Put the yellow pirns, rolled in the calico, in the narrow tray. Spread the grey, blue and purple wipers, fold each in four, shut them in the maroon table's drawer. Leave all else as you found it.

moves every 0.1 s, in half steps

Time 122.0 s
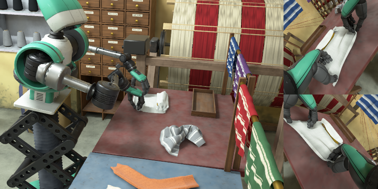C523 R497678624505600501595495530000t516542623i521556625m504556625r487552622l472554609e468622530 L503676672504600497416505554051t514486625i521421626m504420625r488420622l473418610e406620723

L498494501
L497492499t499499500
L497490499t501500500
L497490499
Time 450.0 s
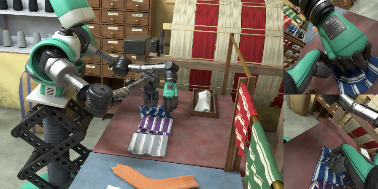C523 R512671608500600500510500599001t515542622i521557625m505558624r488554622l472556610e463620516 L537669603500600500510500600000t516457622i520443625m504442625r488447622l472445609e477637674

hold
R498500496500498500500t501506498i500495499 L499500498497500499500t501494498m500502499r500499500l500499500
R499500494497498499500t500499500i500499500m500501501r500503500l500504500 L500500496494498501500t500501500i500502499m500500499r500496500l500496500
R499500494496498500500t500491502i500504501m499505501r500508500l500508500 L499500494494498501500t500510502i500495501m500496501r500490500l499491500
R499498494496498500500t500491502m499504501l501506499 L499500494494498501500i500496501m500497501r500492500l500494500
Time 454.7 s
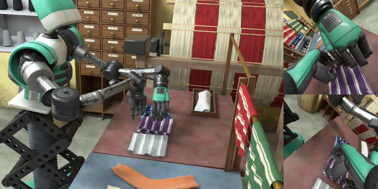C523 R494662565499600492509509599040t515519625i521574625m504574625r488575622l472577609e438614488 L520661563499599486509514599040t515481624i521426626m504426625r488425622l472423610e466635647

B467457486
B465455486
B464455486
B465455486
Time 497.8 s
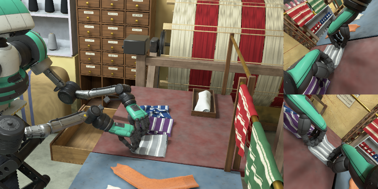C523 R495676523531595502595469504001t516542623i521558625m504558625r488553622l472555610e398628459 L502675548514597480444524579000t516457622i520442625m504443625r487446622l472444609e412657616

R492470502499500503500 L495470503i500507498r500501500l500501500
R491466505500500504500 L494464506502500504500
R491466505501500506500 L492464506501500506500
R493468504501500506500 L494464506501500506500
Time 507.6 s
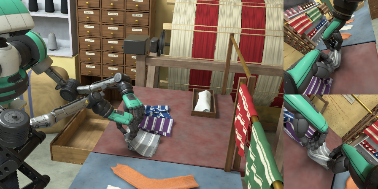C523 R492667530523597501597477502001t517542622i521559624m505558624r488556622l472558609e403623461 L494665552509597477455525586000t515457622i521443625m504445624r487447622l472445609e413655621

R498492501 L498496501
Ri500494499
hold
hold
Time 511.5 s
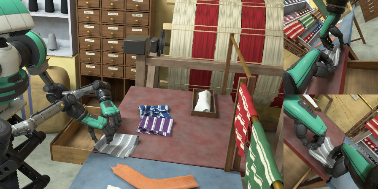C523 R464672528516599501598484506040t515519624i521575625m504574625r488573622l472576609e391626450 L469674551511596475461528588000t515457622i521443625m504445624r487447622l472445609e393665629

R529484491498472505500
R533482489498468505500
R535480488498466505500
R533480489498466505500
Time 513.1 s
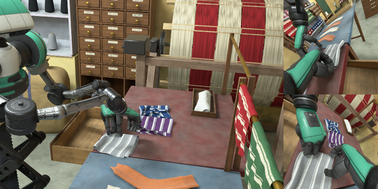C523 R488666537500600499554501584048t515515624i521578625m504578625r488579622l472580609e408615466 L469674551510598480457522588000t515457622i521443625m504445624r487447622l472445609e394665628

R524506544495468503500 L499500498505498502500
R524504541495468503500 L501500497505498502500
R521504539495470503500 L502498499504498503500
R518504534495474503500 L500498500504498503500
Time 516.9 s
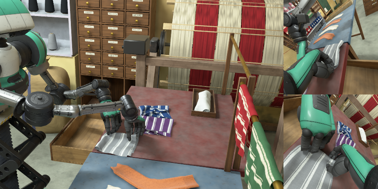C523 R493678543498600495527505596020t516532622i521566624m504569624r488567622l472568609e416619488 L469674550508598484455518588000t515457622i521443625m504445624r487447622l472445609e396664628

R497506495r500497500l500497500
R498506492498500501500t500505500i500496500m500497500
R497506490496500500500t500504499i500495499m500496499r500496500l500496500
R497506490494500501500t500504499i500495499
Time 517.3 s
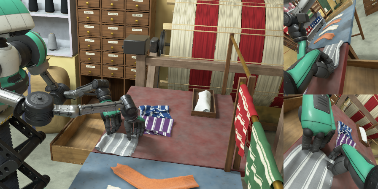C523 R493678543498600494527507596011t516538622i521563624m504565624r488563622l472565609e416618487 L469674551508598484455518588000t515457622i521443625m504445624r487447622l472445609e396664628

R498506492t500504499i500495499m500496500r500496500l500497500
R498506492496500502500l500498500
R499506494496500502500t500503499i500496499
Rt500504499i500495499m500498499r500498500l500498500
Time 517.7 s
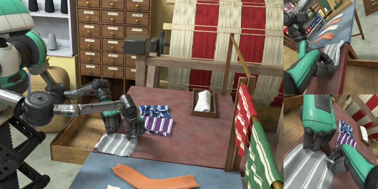C523 R493678542498600491527509596007t516539621i521561624m504562624r488560622l472562609e416618487 L469674551508598484455518588000t515457622i521443625m504445624r487447622l472445609e396664628

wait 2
Rt500504499m500498500l500499500
Ri500495499r500499500
hold
Rt500505499l500499500
Ri499495499m500498500r500499500
hold
Rt500506498i499494499m500497499r500498500l500499500
Rl500498500
Ri500494499m500497499
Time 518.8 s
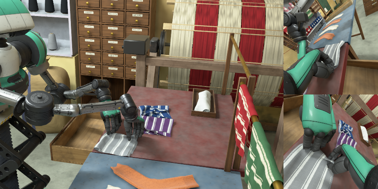C523 R493678542497600491527509596004t516540622i520559625m504560624r488556622l472558609e416618487 L469674551508598484455518588000t515457622i521443625m504445624r487447622l472445609e396664628

Rt500506498r500499500
Ri500494498
Rt500507498m500497499r500499500
R500502496
R499492498500500500500 L499500498
R497482499502502499500i500494498l500499500 L496496497
R497474499 L495486496501500502500
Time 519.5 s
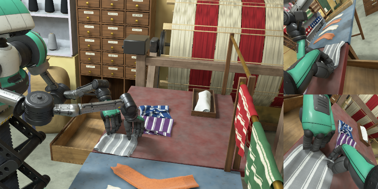C523 R493676542497600491527509596002t516541622i521558624m504558624r488555622l472557609e416618486 L469674550508598484455518588000t515457622i521443625m504445624r487447622l472445609e396664627

R498468496502502499500r500499500 L495474496503500501500
R497462495502502499500 L495462496503502501500
R497460495502504499500 L495458496
R497458495503504501500i500494499 L496456497501502502500
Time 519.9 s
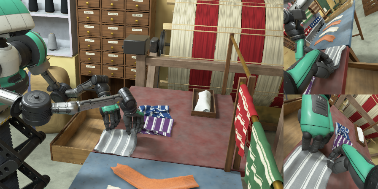C523 R492669541498600493529508595002t516541622i521558624m504558624r488554622l472556609e415615482 L468667550507599486456516588000t515457622i521443625m504445624r487447622l472445609e400663627

R495454496503506501500t500507498e499476480 L496454497501504502500
R494450497502506499500m500497499 L496452500
R494448497502506499500i499494498r500499500l501499500 L496450500502504499500
R492448498504506500500t500508497m500496499 L496448502503506501500
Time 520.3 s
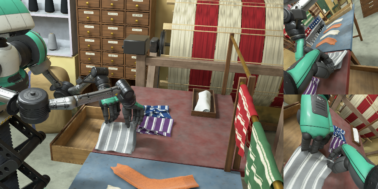C523 R491660540498600494533506594001t516541623i521557625m504558624r488554622l472556609e415611478 L467658549507599486458515589000t515457622i521443625m504445624r487447622l472445609e404660625

R493450495504506500500i499493498 L496448502503506501500
R493454495502508499500l500499500 L497454504501506502500
R491462496502508499500r500499500 L496462505500508500500
R489470497502510499500t501509497 L495470507500510500500
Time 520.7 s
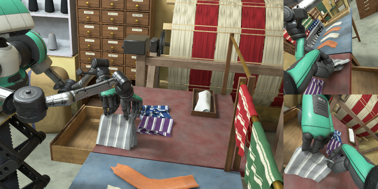C523 R490650539499600496538504593001t516541623i521557625m504557625r488553622l473555609e413608474 L466649550506599487462514591000t515457622i521443625m504445624r487447622l472445609e410657624

R489478497501512502500 L496478509500510500500
R488484499501516502500 L497484511500512500500
R488488499500518500500m500496499l500499500 L496488514500514500500
R487488500500522500500 L496488518500518500500e507496501
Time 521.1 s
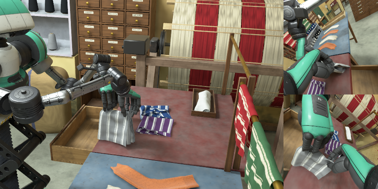C523 R487647539498600497547503588001t516541623i521557625m504557625r488552622l473554609e412607469 L466645552505599487470514594000t515457622i521443625m504445624r487447622l472445609e412655625

R485488501500524500500e490484476 L497488520498520501500
R484490504500528500500i500493498r500499500 L498490522498522501500
R482490505500530500500 L500490525498524501500
R480492506500530500500t501510497 L501492527500524500500
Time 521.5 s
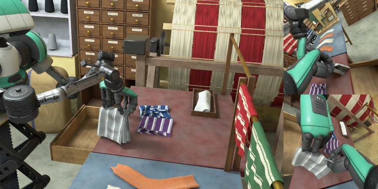C523 R484645540498600497563503577001t516540623i521557625m504557625r488552622l472554609e409604465 L465643556503599485485515598000t515457622i521443625m504445624r487447622l472445609e413654626

R479492507500530500500i500492497 L501492527500524500500
R479494507500532500500 L501494527500524500500e512478527
R479496507500532500500i499492497m500496498r500499500l500499500 L500496525498524501500e512476532
R478496510500532500500t500511496 L500498525498524501500e512476527
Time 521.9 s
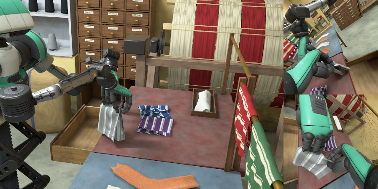C523 R480644541498600498579503562001t516541623i521556625m504557625r488552622l472553609e408601462 L465642562500599485502515599000t515457622i521443625m504445624r487447622l472445609e416650630

R478498510498530501500 L499498523498522501500e511478526
R477498508498528501500 L498498522501522502500e512472530
R475498509500528500500 L498498522501520502500e511470533
R473498510500528500500 L498500522500520500500e510474527
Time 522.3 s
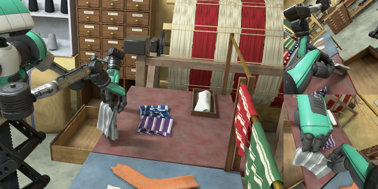C523 R475643543497600498590503544001t516541623i521556625m504557625r488551622l472553609e407599462 L465641566497599485517515597000t515457622i521443625m504445624r487447622l472445609e418645636

R473500512501526502500 L497500520500520500500e509480520
R474500514501526502500 L497500520500520500500e508478519
R473500512498526501500 L497498520500520500500e508474523
R471500513498528501500 L495500521500520500500e507472526
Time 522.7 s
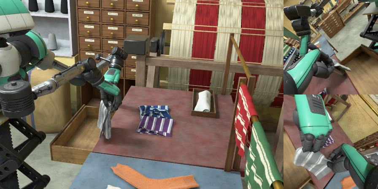C523 R470643545496600499596504527001t516541623i521556625m504556625r488551622l472553609e408598463 L464642570496599485531515594000t515457622i521443625m504445624r487447622l472445609e419640641

R469502514498528501500 L494500519500520500500e507474521
R470500516500526500500 L494500519501520502500e506478515
R470500516501526502500 L493500517500520500500e506480511
R468502517501526502500 L493502517500520500500e505484509
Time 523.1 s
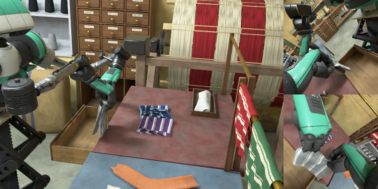C523 R464644548496600500600504508001t516541623i521556625m504556625r488551622l472553609e410597466 L463642574493599486544515589000t516457622i521443625m504445624r487447622l472445609e421635644

R466502518499526503500 L493502517502518499500e505484509
R466504518498526501500 L493502517502518499500e505486509
R470502516498524501500 L492502515500516500500e504486507
R475502513500520500500 L493502513501514502500e502486508
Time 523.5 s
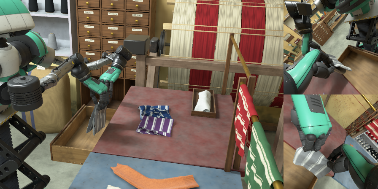C523 R457644552495600500599505490001t516541623i521556625m504556625r488551622l472553609e413597471 L462642577492599488555514583000t516457622i521443625m504445624r487447622l472445609e421633646

R482500509500516500500 L496502509502510499500e502484508
R486502508499510503500 L496500505502508499500e502486508
L497500504e501490506
R496500502 Lt501493498e502496504
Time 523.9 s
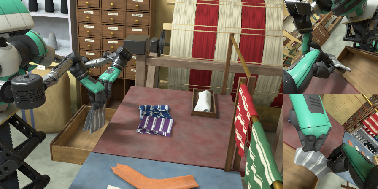C523 R455645553494600501598506482001t516541623i521556625m504556625r488551622l472553609e414596473 L461643579492599489559513579000t516457622i521443625m504445624r487447622l472445609e422630648

R498500501500500500500
hold
R500498500 Lt501492497i500508497m500501500r500501500
hold
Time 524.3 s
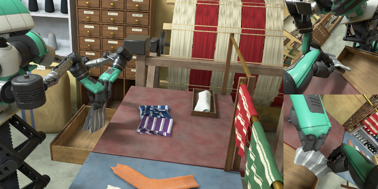C523 R454645553494600501598506482001t516541623i521556625m504556625r488551622l472553609e414597473 L461643579492599489559514579000t516456622i521442625m504445624r487447622l472445609e422630648

hold
Ll500501500
L499498498
hold
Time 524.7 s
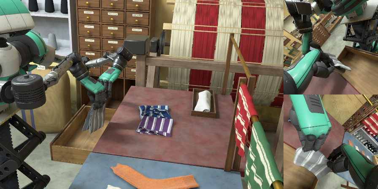C523 R454645553494600501598506482001t516541623i521556625m504556625r488551622l472553609e414597473 L461643579492599489559514579000t516456622i522442625m504446624r487448622l472446609e422630648

hold
hold
hold
hold
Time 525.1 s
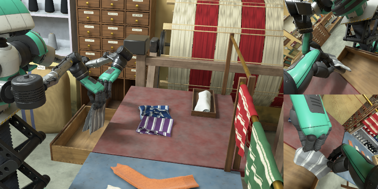C523 R454645553494600501598506482001t516541623i521556625m504556625r488551622l472553609e414597473 L461643579492599489559514579000t516456622i522442625m504446624r487448622l472446609e422630648

hold
hold
hold
hold
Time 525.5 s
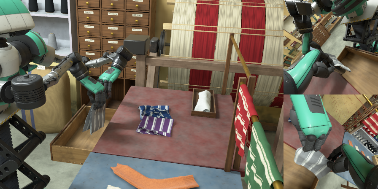C523 R454645553494600501598506482001t516541623i521556625m504556625r488551622l472553609e414597473 L461643579492599489559514579000t516456622i522442625m504446624r487448622l472446609e422630648

hold
hold
hold
R483502507 L483502507500502500500e492492518
R462506514 L462504514500504500500e480486538
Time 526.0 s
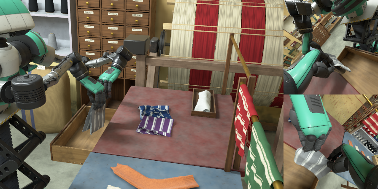C523 R454645554494600501598506482001t516541623i521556625m504556625r488551622l472553609e414597474 L460643579492599489560514579000t516456622i522442625m504446624r487448622l472446609e421629649

R431510519 L431508519500508500500e461490555
R407512520 L407512520498508501500
R391514522e507498517 L390514520498510501500
R397514519500500500500e508476523 L397512519501510502500
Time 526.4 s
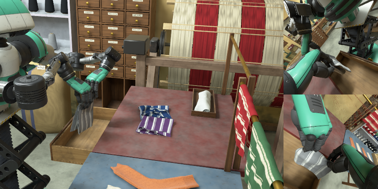C523 R437647558495600501598505482001t516541623i521556625m504556625r488551622l472553609e415598476 L443645583492599489564514576000t516456622i522442625m504446624r487448622l472446609e412628661

R438508511e505472518 L436508512501508502500
R489502501e500484504 L488504502499506503500
R547500491e495496487 L547500491498506501500
R580500484e493500483 L582500483501506502500
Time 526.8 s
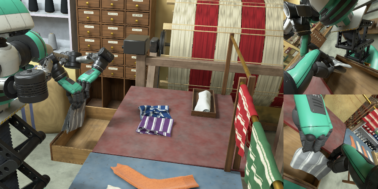C523 R432648559495600501598505482001t516541623i521556625m504556625r488551622l472553609e415594477 L438646584491599489568514572000t516456622i522442625m504446624r487448622l472446609e410628662

R560506486e495502487 L561506488501506502500
R514508497 L514510497
R457514509 L456516510501502497500
R424518515 L424518515
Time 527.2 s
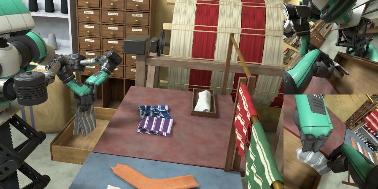C523 R437650557494600501598506482001t516541623i521556625m504556625r488551622l472553609e415595476 L443648583490599490569514571000t516456622i522442625m504446624r487448622l472446609e413629659

R434516513 L434516513
R467512506 L467510506
hold
R500502500
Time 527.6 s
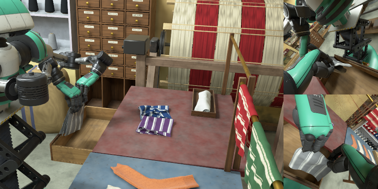C523 R428653559495600501598505482001t516541623i521556625m504556625r488551622l472553609e416597478 L434651585491599490570513571000t516456622i522442625m504446624r487448622l472446609e407628664

hold
hold
hold
hold
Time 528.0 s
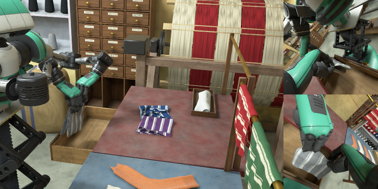C523 R428653559495600501598505482001t516541623i521556625m504556625r488551622l472553609e416597478 L434651585491599490570513571000t516456622i522442625m504446624r487448622l472446609e407629664

hold
hold
hold
hold
